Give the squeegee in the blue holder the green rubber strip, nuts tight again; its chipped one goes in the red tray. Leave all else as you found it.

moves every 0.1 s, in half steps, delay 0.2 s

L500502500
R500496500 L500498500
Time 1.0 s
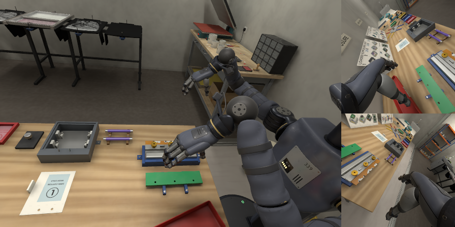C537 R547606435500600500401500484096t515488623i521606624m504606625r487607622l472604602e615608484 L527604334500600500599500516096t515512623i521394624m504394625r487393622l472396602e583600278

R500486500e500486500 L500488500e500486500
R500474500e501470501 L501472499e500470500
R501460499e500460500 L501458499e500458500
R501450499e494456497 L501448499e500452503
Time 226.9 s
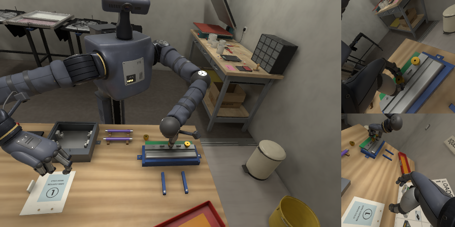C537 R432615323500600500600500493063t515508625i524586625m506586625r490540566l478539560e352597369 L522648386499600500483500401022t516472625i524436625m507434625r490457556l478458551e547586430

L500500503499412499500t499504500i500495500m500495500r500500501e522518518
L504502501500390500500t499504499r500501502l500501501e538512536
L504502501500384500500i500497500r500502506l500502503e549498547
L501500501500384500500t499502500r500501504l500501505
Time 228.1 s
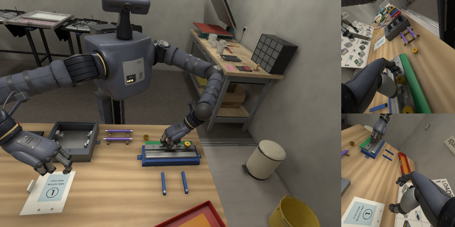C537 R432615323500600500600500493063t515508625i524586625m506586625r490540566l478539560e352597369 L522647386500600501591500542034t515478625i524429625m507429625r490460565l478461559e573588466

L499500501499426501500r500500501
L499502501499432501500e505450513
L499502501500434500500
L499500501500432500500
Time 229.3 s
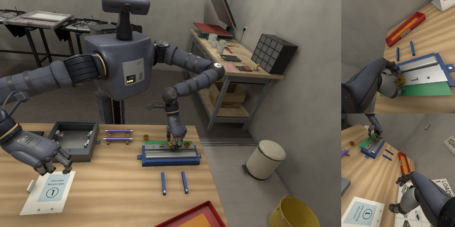C537 R432615323500600500600500493063t515508625i524586625m506586625r490540566l478539560e353597369 L522647386499600500443500582034t515478625i524429625m507429625r490460566l478461559e571586461

L499502501503386500500e437480413
L500502500503386500500e441452422
L500502500503384500500e444474437
L500500500503386500500t500498500m500501500e450486450
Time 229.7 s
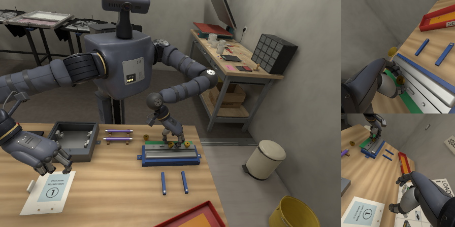C537 R432615323500600500600500493063t515508625i524586625m506586625r490540566l478539560e352596370 L522647386499600499400499503034t515478625i524429625m507429625r490460566l478461559e557586438

L500502500503418500500t500489500i500509500m500509500e467490468
L501506501t500488500i500511500m500511500
L500506503500494500500t500498499i500505500m500504500
Lt501496498i499497500m500499499r500500499
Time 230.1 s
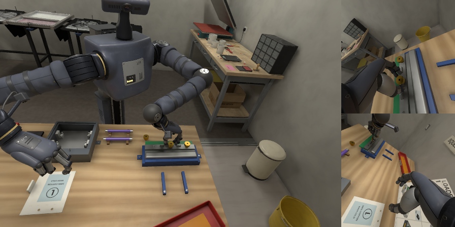C537 R432615323500600500600500493063t515508625i524586625m506586625r490540566l478539560e352598369 L522648386500600500414500448022t515472625i524436625m507435625r490460566l478461559e550584432

L501506501500530500500t501491497i499498499m499500498r500500497l501499498e510504510
L501504501500574500500t501489497i499501499m499502498e528512526
L501502501500602500500r500500497l501499497e541502538
L503502503500608500500t499491498i500504499m500504499r500500497
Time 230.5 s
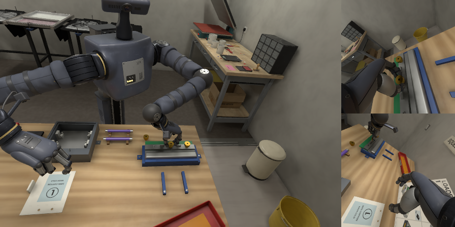C537 R431615323501600500600500493063t515508625i524586625m506586625r490540566l478539560e352597369 L522648386500600500405500470021t516471624i523434625m506435624r490460564l479461558e552585434

L504500501500608500500r500500497l500500498
L503500500499610501500r500500497l500500498e554458565
L501500499499610501500r500500497l500500498
L500502500497610500500l500499498e552466582
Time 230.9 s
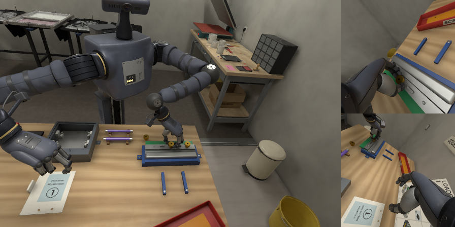C537 R432615323500600500600500493063t515508625i524586625m506586625r490540566l478539560e352597369 L522648386500600501407499537021t516471624i524434625m506436624r490460561l479460555e559582441

L500502500497610500500t499490497r500499498l500499498
L500500500500610500500e539468584
L500500500500604500500
L500502500499594501500i499504499r499499499l500499498e511454541
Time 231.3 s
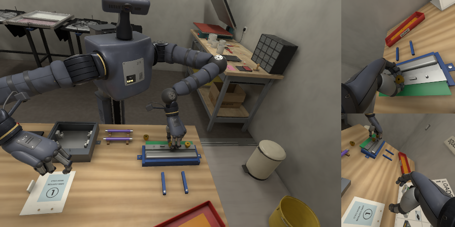C537 R432615323500600500600500493063t515508625i524586625m506586625r490540566l478539560e352597369 L522648386500600500462500593020t516470624i524435625m506435624r491459558l479459553e570575457

L500502500499584501500
L500500500499566501500
L499500499499550501500t500492498r500499499
L500500497500544500500t500494499i500503500m501503500e490478490
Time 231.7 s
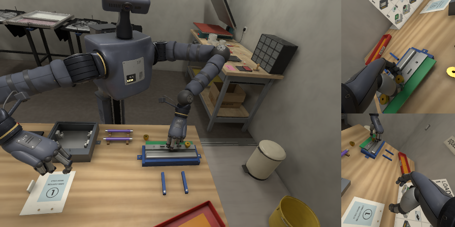C537 R432615323500600500600500493063t515508625i524586625m506586625r490540566l478539560e352597369 L522648386500600500531500595020t515470624i523434625m506435624r490458557l478458551e572562466

L500500497500542500500r500499499e507526504
L499500499499544501500i500502500e522572518
L499502501500556500500t499491498m500502499e526606525
L499502501500566500500t499489497i499502499e516618512
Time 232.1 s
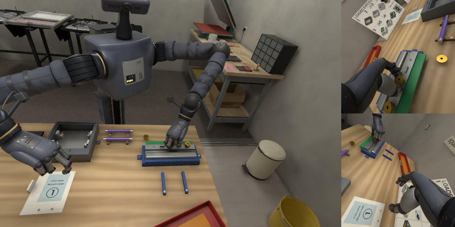C537 R432615323500600500600500493063t515508625i524586625m506586625r490540566l478539560e352597369 L522648386500600500559500581021t516472624i524435625m507436625r490458556l478458550e573565467

L499502501500574500500t499489497i499503499m500503499e500600492
L499502501500586500500t500491498r500499500
L497502500500600500500t500490498i500504499
L497502500500608500500m500504498e459524418
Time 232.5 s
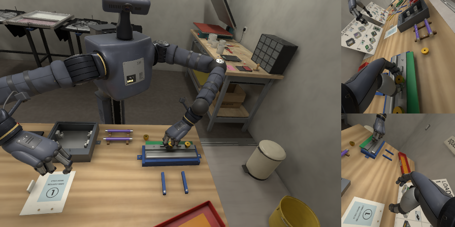C537 R432615323500600500600500493063t515508625i524586625m506586625r490540566l478539560e352597369 L522648386500600500592500540021t515471624i523434625m506435625r490457556l478458550e573586465

L497502500500610500500
L499502501500610500500t500490497e445498410
L499502501500610497500
L499500501500610497500
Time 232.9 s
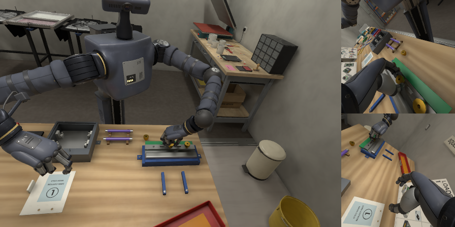C537 R432615323500600500600500493063t515508625i524586625m506586625r490540566l478539560e352597369 L522648386499600499593501463020t515471624i524435625m506435625r490457556l478458550e564589448

L499500501500610497500e439484428
L500502500500610497500
L501500501500604497500
L501500501500566497500e474484475
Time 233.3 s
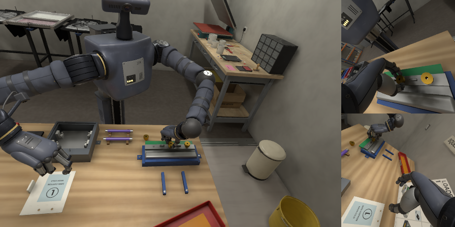C537 R432615323500600500600500493063t515508625i524586625m506586625r490540566l478539560e352597369 L522648386499600500539500408020t518470624i524435625m506436624r490457556l478458550e552587434

L500502500500526497500t494491497
hold
hold
L500502503499538499500e494506495
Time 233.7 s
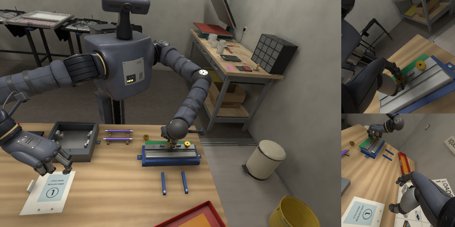C537 R432615323500600500600500493063t515508625i524586625m506586625r490540566l478539560e352597369 L522648386499600500510500401019t519470624i524435625m506436624r490457556l478458550e549585431

L499502501499572499500t492491497
L497500500499556499500
L497500500500524497500
hold
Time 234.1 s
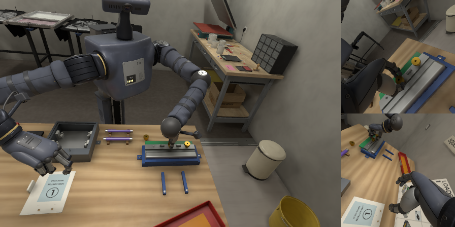C537 R432615323500600500600500493063t515508625i524586625m506586625r490540566l478539560e352597369 L522648386499600500478500402019t519470624i524435625m506435624r490457556l478458550e547585430

hold
L499500501500500500500
hold
hold
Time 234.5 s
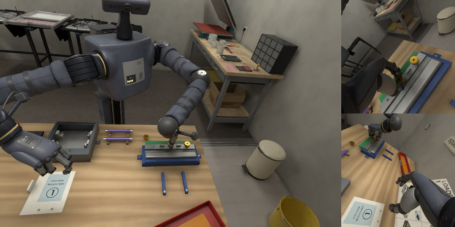C537 R432615323500600500600500493063t515508625i524586625m506586625r490540566l478539560e352597369 L522648386499600501476501403019t519470624i524435625m506435624r490457556l478458550e547585429

hold
Lt493492498i500502499m500503499
L499500501497502497500t497497500i500501500m500501500
L499496501t500501500i500499500m500499500
L499492501499492499500t500502500i500498500m500498500
L499494501499452499500t499503500i500497500m500497500
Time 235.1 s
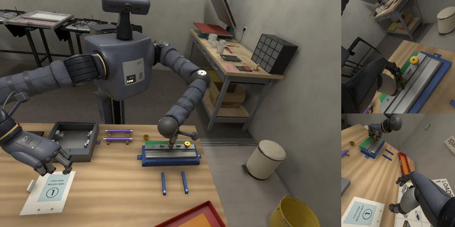C537 R432615323500600500600500493063t515508625i524586625m506586625r490540566l478539560e352597369 L522648386499600501475501403020t520470624i524435625m506435625r490457556l478458550e547585429

L501498501499412499500t499503500i500496500m500496500
L503502500500390500500e532522530
L506502500500386500500t498503500i500498500m500497500r500500503l500501501
L503502500500386500500t497503500i500498500r500502506l501502505e553518555
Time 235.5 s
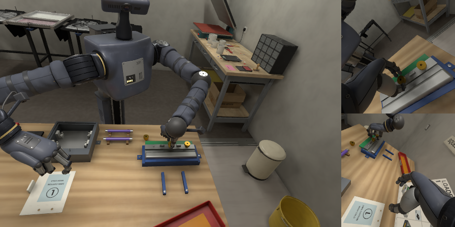C537 R431615323500600500600500493063t515508625i524586625m506586625r490540566l478539560e352597369 L522647386500600500518500402028t519474624i524431625m506431625r490457556l478458550e549587431

L500502503500386500500t497503500r500501504l500502504
L499502501500386500500r500502505l501501506e563512582
L501502501499386499500t498501500m500499500r500501504
L501500501497386500500r500502503l501500504e558498593
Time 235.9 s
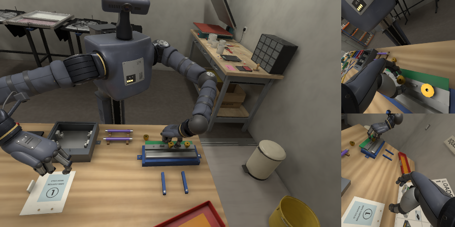C537 R432615323500600500600500493063t515508625i524586625m506586625r490540566l478539560e352597369 L522647386500600501590500457034t516478624i524429625m506429625r490458561l478460555e562592446

L500500500499386501500r500500502l500500502
L500500500499394501500r500500502e539482581
L499502501497404500500e529462563
L499502501499414499500
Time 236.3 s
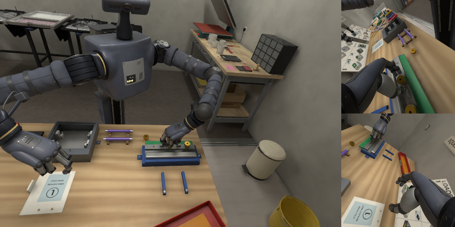C537 R432615323500600500600500493063t515508625i524586625m506586625r490540566l478539560e352597369 L522647386500600501593500536035t515478624i524429625m506428625r490460565l479461559e573590465

L499502501500422500500e512446528
L499502501499428501500e508460518
Re500504500 L497494503499436501500e506492517
Re500500500 L494474503499446501500e503508514
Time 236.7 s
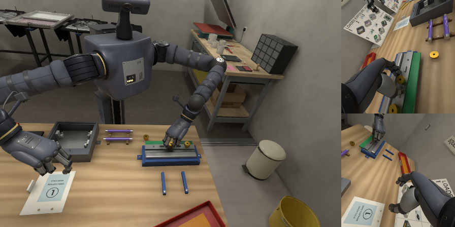C537 R432615323500600500600500493063t515508625i524586625m506586625r490540566l478539560e352597369 L522647386500600501563499578035t515478624i524429625m506428625r490460566l479461559e575582471

L483460509500456500500e503496503
L454468528501462499500e500494492
L425482545501464499500
L410494552500464500500
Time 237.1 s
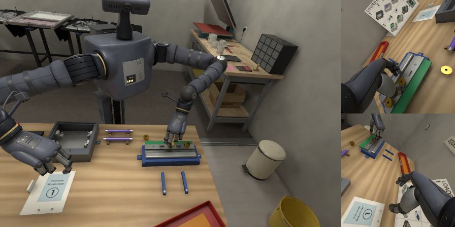C537 R432615323500600500600500493063t515508625i524586625m506586625r490540566l478539560e352597369 L518641389500600500527500596035t515478624i524429625m506428625r490460566l479461559e576580473

L410502552500464500500
L412510552501464501500
L422522545501462501500
L448540528500462500500
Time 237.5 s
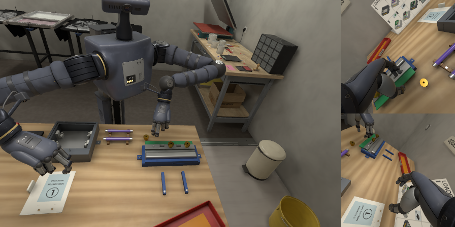C537 R432615323500600500600500493063t515508625i524586625m506586625r490540566l478539560e353597369 L501640399500600500505500600035t515478624i524429625m506428625r490460566l479461559e574584466

L475554515500464500500e462550450
L492552506500464500500e469546466
L499540504500468500500e474538475
L500522503500482500500
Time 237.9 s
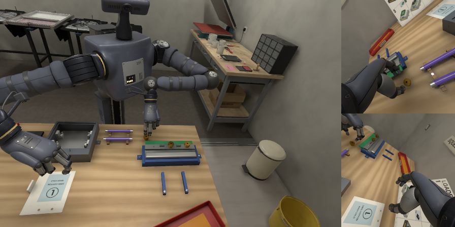C537 R432615323500600500600500493063t515508625i524586625m506586625r490540566l478539560e352597369 L491649404500600500474500597035t515478624i524429625m506428625r490460566l479461559e564596450

hold
hold
hold
L500516497501488499500
L498532496501476499500
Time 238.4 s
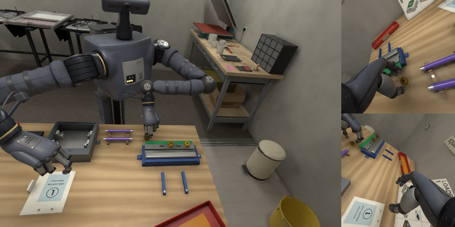C537 R432615323500600500600500493063t515508625i524586625m506586625r490540566l478539560e352597369 L491652404500600500467500594035t515478624i524429625m506428625r490460566l479461559e562599448

L497536497500470500500
L497530500500472500500t500496500i500503500m500503500
L499518501t500488500i500510500m500511500
Li500510500
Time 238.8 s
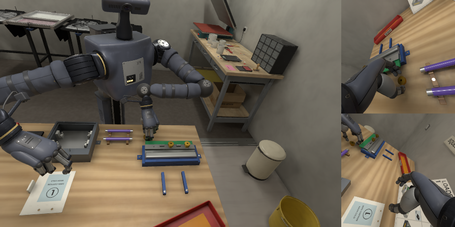C537 R432615323500600500600500493063t515508625i524586625m506586625r490540566l478539560e352597369 L491658404500600500451500587034t515478624i524429625m506428625r490460566l479461559e557607445

L503502500500500500500t500499500i500499500m500500501
Lt500496498i499498500m500500499r500500499l500500499
Lt501490497i499501499m500502498r500500497l500500497
Lt501489497i499505499m500505498l501500497
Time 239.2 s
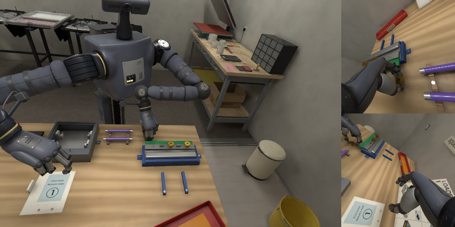C537 R432615323500600500600500493063t515508625i524586625m506586625r490540566l478539560e352597369 L491659404500600500448500585022t515472625i524435625m506434626r490460566l479461559e556607445

L500498500500498500500t501490498i499506499m500507498r500500497
L499486501500486500500r500500497l501499498
L499470501500472500500t500492498l500500498e478502477
L500460500500464500500t500493498i500503499m500504498r500500497l500500498e475486465
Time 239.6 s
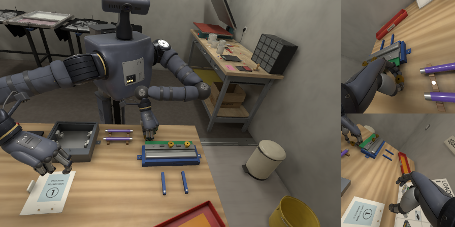C537 R432615323500600500600500493063t515508625i524586625m506586625r490540566l478539560e352597369 L491658404500600500446500584020t516470624i523435625m506434625r490460563l479461556e556608444

L500456497500462500500r500500497l500500498e477452454
L500454497500464500500t500491497m500505498l500499498e476416447
L503454494501464499500t500490497i500504499r500499497l500499498e477404451
L508458488501464499500t500489497m499506498l500499498e481418465
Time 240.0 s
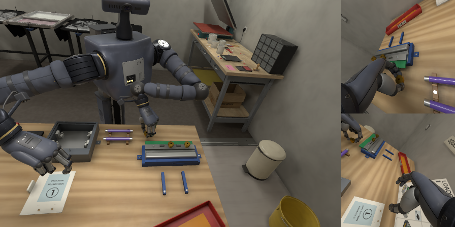C537 R432615323500600500600500493063t515508625i524586625m506586625r490540566l478539560e352597369 L491650404499600500427500568020t516470624i523435625m507434625r490460559l479460553e551599435

L511462480500462500500i499505499e482430475
L515472470500462500500r499499499l500499499e484450482
L520482464500464500500m500507498e488468489
L521490460500464500500e491480492
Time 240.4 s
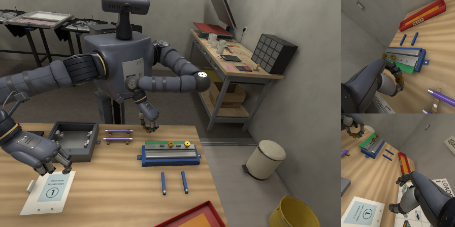C537 R432615323500600500600500493063t515508625i524586625m506586625r490540566l478539560e352597369 L492642401500600500413500549020t515470624i524435625m506434625r490459557l478459551e548586430

L521498460500464500500r500498499e486486489
L523502458500464500500e486488489
L523504458500464500500e486494489
L523508461499464499500e486500489
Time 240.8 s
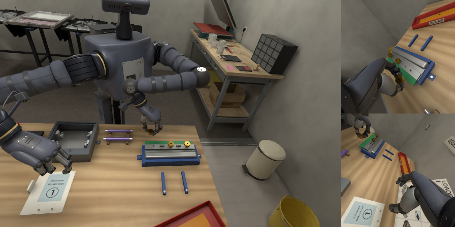C537 R432615323500600500600500493063t515508625i524586625m506586625r490540566l478539560e352597369 L497639392500600501402500520020t515470624i523435625m506434625r490457556l478458551e544580427

L520516464499464499500t499491498i500504499m500506498e481508488
L513526477500464500500t499493498i500503499m500505498e481512488
L505530491500466500500e483512489
L501522499499480499500t500492498
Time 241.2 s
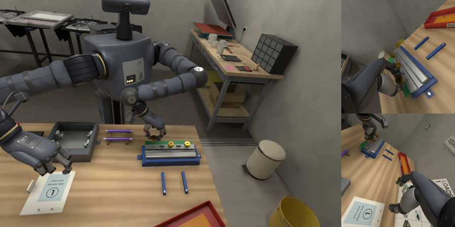C537 R432615323500600500600500493063t515508625i524586625m506586625r490540566l478539560e352597369 L502641384500600500400500493020t515470624i524436625m506434625r490457556l478458551e541581425

hold
hold
hold
L497502500
